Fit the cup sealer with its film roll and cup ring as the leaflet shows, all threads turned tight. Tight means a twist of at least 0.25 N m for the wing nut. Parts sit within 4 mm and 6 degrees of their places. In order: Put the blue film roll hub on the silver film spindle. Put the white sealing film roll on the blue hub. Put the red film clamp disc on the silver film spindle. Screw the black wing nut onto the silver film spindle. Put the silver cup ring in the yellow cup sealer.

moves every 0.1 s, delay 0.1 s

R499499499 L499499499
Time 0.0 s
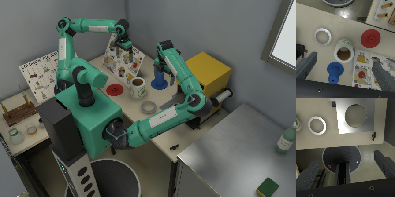C546 R519750527499600499573500431110e551709441 L460750581500600500427500569110e371711605

R499497499 L499497499
R499491499e500492501 L499491499e502492500
R499483499e501484501 L500483499e502484501
R499475499e501478502 L500476498e502478500
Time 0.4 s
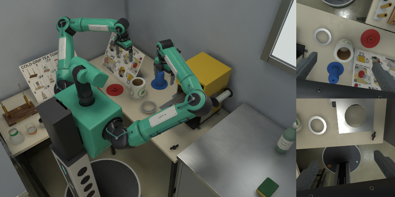C546 R519746527499600499573500431110e551705441 L460747581500600500427500569110e371707605

R499472498e500478502 L499472498e502477500
R500473499e500478502 L499473499e502478500
R500476499e500479502 L499476500e502479500
R499480500e500480502 L499480500e502480500
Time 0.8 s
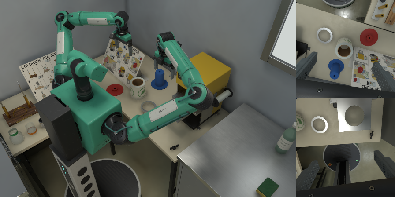C546 R519735527499600499573500431110e551696441 L460736581500600500427500569110e371698605

R499481499e500481501 L499481499e502481501
R499480499e501481501 L499480498e502481501
R499481499e501481501 L499481499e502480501
R499487499e502484501 L499487499e501483501
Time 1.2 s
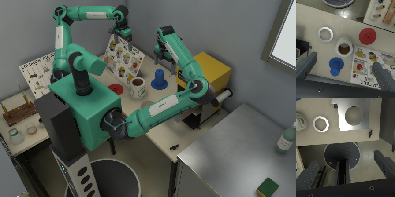C546 R519727527499600499573500431110e551687441 L460728581499600500427500569110e371689605

hold
L500498499
hold
hold
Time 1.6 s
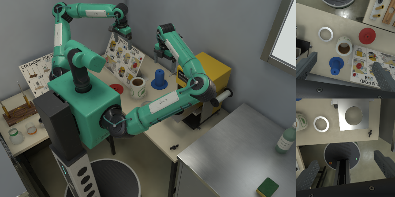C546 R519726527499600499573500431110e551685441 L460726581499600500427500569110e371687605

hold
B500499498
B499493489
B497483475
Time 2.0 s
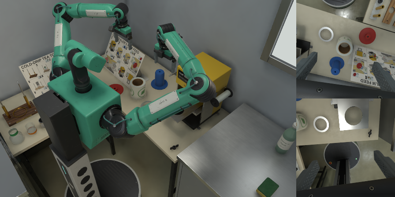C546 R520726526500600499572500430110e551685439 L462726581500600499428500570110e374687605

B495472460
B493462447
B492456437
B491452430
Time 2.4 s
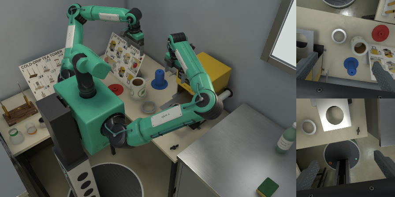C546 R537726496499600499561500421110e555685405 L487726558499600500439500579110e403687596

B490451427
B490453431
B491456436
B493463446
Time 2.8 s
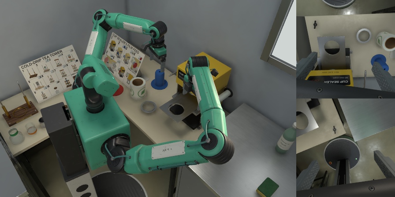C546 R551726452499600500544500410110e550685361 L515726524499600500456500590110e440687578

B495471457
B497482474
B499492489
hold
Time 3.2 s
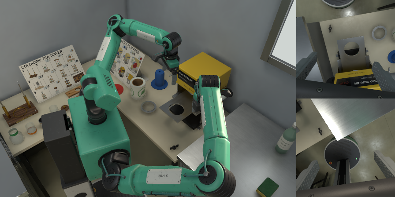C546 R555726432499600500535501406110e546685342 L525726507499600500465499594110e455687568

hold
hold
hold
hold
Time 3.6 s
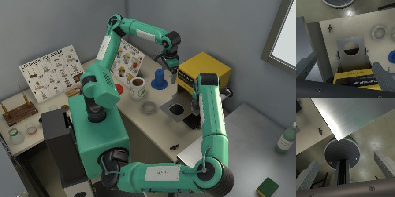C546 R555726434499600500535500407110e546685342 L525726508499600500464500593110e455687568

hold
hold
hold
hold
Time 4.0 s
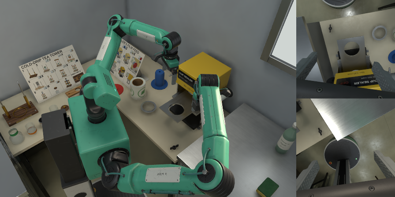C546 R555726434499600500536500407110e546685342 L525726508499600500464500593110e455687568

hold
hold
L499500497499500500500
L500501495497501499500
L500502491495502499500e501503502
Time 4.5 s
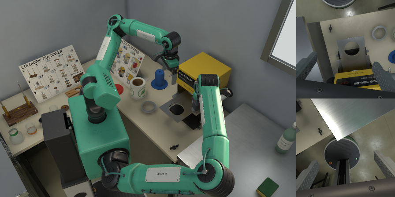C546 R555726433499600500536500407110e546685342 L525726507499600499465501594110e455687569

L500503488492502499500e500503502
L501503485490503498500e499504503
L502502481488503497500e499506504
L503501478486503497500e499506504
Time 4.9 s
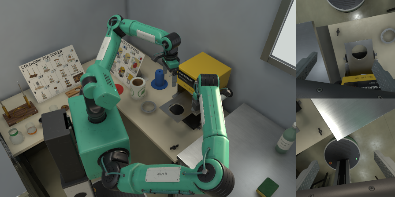C546 R555726433499600500536500407110e546685342 L526728503501599489468511594110e455688569

L503500475484503496500e499507505
L503499473482503495500e498509506
L504496472480503495500e498510507
L505493471478502494500e497510507
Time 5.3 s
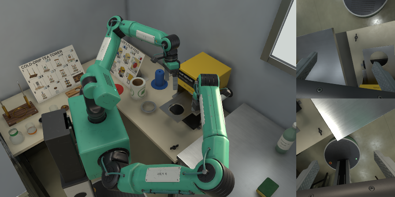C546 R555726433499600500536500407110e546685342 L528728491506593463474537589110e454692572

L507489470476500493500e497512508
L508485471475499493500e496512508
L510480473474497492500e496512508
L512476477473495491500e495513508
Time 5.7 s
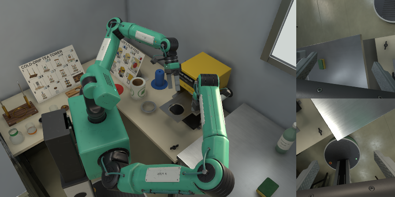C546 R555726433499600500536500407110e546685342 L531724481513577437479564574110e452695574

L515472482473492491500e494515509
L519470488473490491500e494515509
L522469495473487491500e494514508
L525469504473484492500e493516509
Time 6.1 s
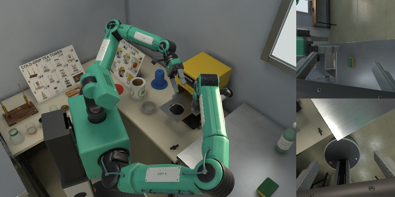C546 R555726433499600500536500407110e546685342 L539712473532540414484591537110e449701578

L527470514474481493500e492517509
L528474524476478494500e492516508
L530480534477475496500e491516508
L530488542480472498500
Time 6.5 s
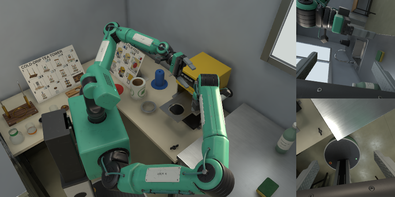C546 R555726434499600500536500407110e546685342 L550701478555508417487599502110e445706581

L529496551482470500500
L525505556484469503500e491517507
L520516562486467506500e491518507
L514527566489466509500e490515506
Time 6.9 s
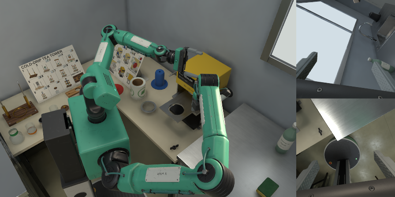C546 R555726434499600500536500407110e546685342 L563700503588489453494594467110e440714585

L508533568491467512500e490513505
L504534574488466515500e493513504
L501529578482465516500e498513503
L497526579478465516500e501511502
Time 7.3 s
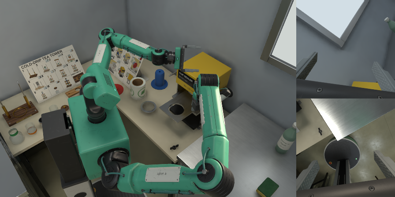C546 R555726434499600500536500407110e546685342 L567712529600501495497588452110e436718587

L490528577476464517500e503511502
L482531571475465517500e503511502
L474535562475466518500e506511501
L467537553475467518500e505511501
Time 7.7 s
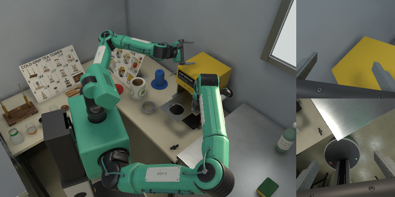C546 R555726434499600500536500407110e546685342 L562728566584535542511563423110e435725588

L461537543476469519500e505512501
L451538542475468519500e497512502
L439538551471464516500e484514503
L432535558470461509500
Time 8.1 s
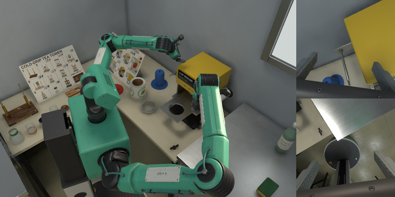C546 R555726434499600500536500407110e546685342 L544745585546572552535538415110e432730589

L430531556473462505500
L434526547477465503500
L438521538479467502500
L441517531481470502500
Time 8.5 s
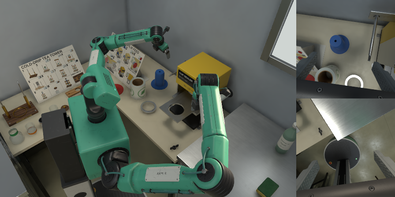C546 R554726434499600500536500407110e546685342 L515758608516592535575512435110e415736589

L444514525484473502500
L449511520486476502500
L454508515488479502500
L460506511489481502500
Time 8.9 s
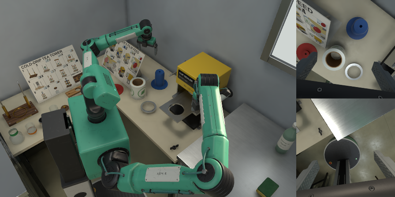C546 R555726434499600500536500407110e546685342 L494764618505598517593502462110e404738588

L467504508491484501500
L473502505493488501500
L479501503495491501500
L485500502496493501500
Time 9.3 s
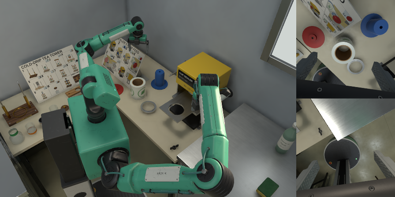C546 R555726434499600500536500407110e546685342 L478767622501600503599500487110e395739585

L490500501
hold
L499499498500500500500
L500498498
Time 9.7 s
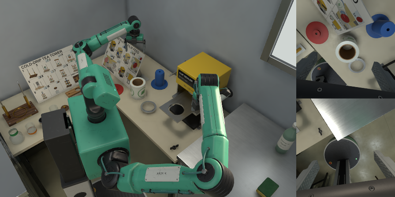C546 R555726434499600500536500407110e546685342 L475767623500600500600500492110e394739585

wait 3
L499498498
L499497497
hold
hold
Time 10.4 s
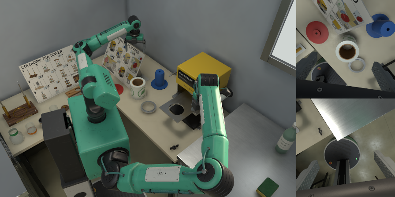C546 R555726434499600500536500407110e546685342 L475767623500600500600500492110e394739585

hold
L510509499501499500500
L521519500501498501497
L531529501502498502500
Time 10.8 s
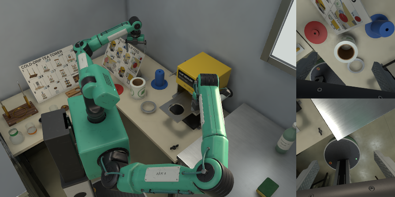C546 R554726434499600500536500407110e546685342 L478769623500600501600500493110e395739585

L538535502502498502500
L541538503502498502500
L541538504502499501496
L540538505502499500500
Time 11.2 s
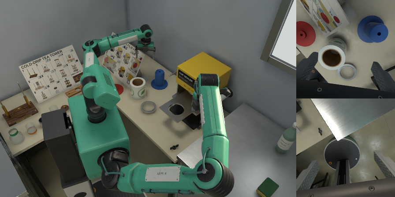C546 R555726434499600499536500407110e546685342 L496787625496600503600504496103e411741589

L539538507
L538538512500501498500
L536538515499502497497
L530532516498502497500
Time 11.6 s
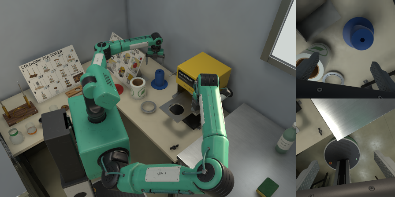C546 R555726434499600500536500407110e546685342 L512805630497600502600503495100e428746589

L522524513498502497500
L511512507499502498500
L503502502
hold
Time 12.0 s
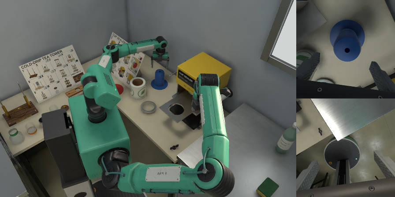C546 R555726434499600500536500407110e546685342 L518812634499600499600501493100e436749589

hold
hold
hold
L502517501e508502498
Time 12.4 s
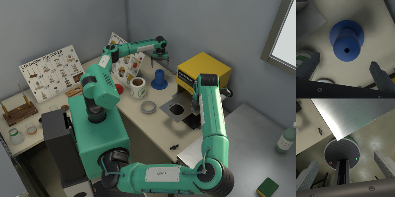C546 R555726434499600500536500407110e546685342 L518812634500600500600500493100e436749589

L504534503500500499500e514510497
L503539503
L500533501
L499524499
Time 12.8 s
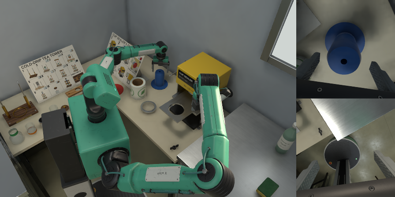C546 R555726434499600499536500407110e546685342 L520827635500600499600500492100e441753587

L499515498
L500507498
hold
hold
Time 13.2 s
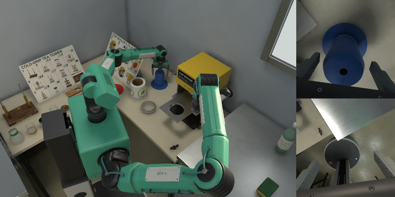C546 R555726434499600500536500407110e546685342 L520832635500600500600500493100e441755587

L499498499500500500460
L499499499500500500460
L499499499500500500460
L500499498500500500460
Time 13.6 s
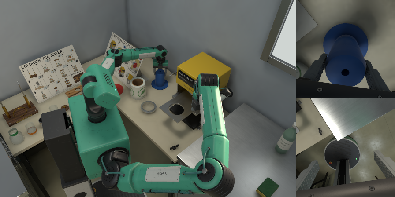C546 R555726434499600500536500407110e546685342 L520832635500600500600500493072e441755587

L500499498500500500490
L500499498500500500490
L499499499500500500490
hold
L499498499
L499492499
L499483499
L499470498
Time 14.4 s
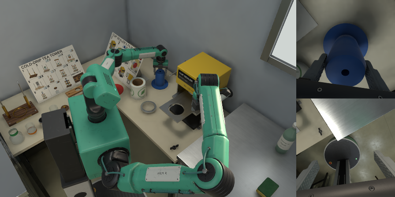C546 R555726434499600499536500407110e546685342 L519829635500600499600500493072e441754587

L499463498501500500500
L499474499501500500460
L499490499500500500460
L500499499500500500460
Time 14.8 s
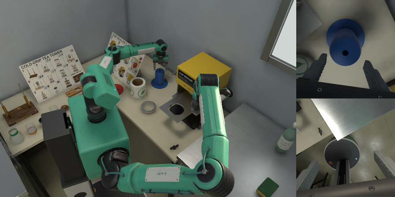C546 R555726433499600500536500407110e546685342 L519819635500600500600500493057e439751588

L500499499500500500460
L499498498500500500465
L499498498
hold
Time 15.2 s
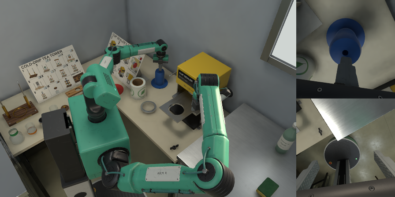C546 R555726434499600500536500407110e546685342 L519819635500600500600500493000e439751588

hold
L499498499500500500540
L499497499500500500540
L499496499500500500540
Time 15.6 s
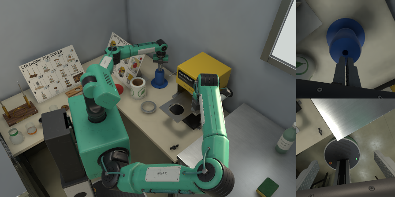C546 R555726434499600500536500407110e546685342 L519819635500600500600500493025e439751588

L500498499500500500540
L500505504500500500540
L500513509500501500536
L499521507
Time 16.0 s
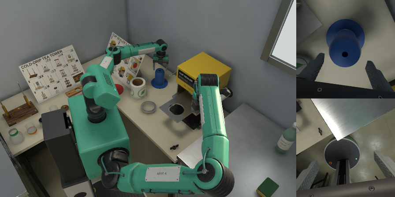C546 R555726434499600500536500407110e546685342 L520822637500600499600500492100e441752587

L499524502
L499521499
L500514499501500500460
L499506499501500500460
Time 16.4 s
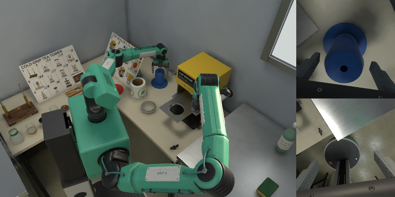C546 R555726434499600500536500407110e546685342 L519831638500600500600500492100e443756587

L499501499500500500460
L499499499
hold
hold
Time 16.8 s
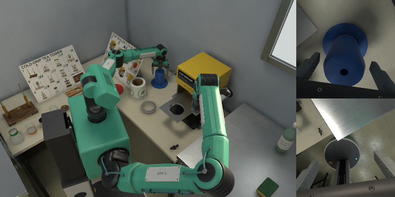C546 R555726434499600500536500407110e546685342 L519832638500600500600500492100e444757586

L500497498501500500460
L500491498501500500460
L499482499500500500490
L499470499500500500490
